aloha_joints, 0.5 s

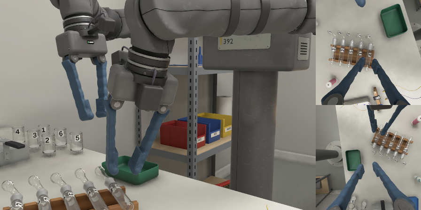R joints 83 17 -78 63 -125 106 -85, 652 -54 161, -1 21 -98, 99 11 1, 28. L joints 80 16 -83 48 -113 91 -113, 702 90 95, 3 -29 -96, -90 41 -15, 22. Camera 1039 463 267, -74 -65 -14, -66 75 -1
[1.401, 0.276, -1.456, 0.834, -1.964, 1.590, -1.978, 0.18, 1.447, 0.294, -1.362, 1.097, -2.185, 1.852, -1.482, 0.23]

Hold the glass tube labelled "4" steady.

[1.370, 0.256, -1.455, 0.788, -1.961, 1.556, -1.998, 0.18, 1.443, 0.300, -1.357, 1.108, -2.187, 1.845, -1.473, 0.23]
